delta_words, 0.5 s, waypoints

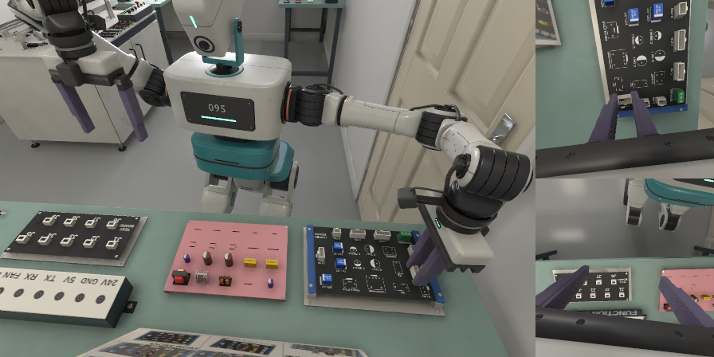R -345 342 524, 0 100 0, 97 0 -25, 128. L 283 503 268, -1 100 1, 4 -1 100, 24. Base. Camera 583, -1 69 73, 100 1 0

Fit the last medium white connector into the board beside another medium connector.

R right 0 L right 25 down 16 near 10 tipnear 1 cw 2 close 10 B500500500
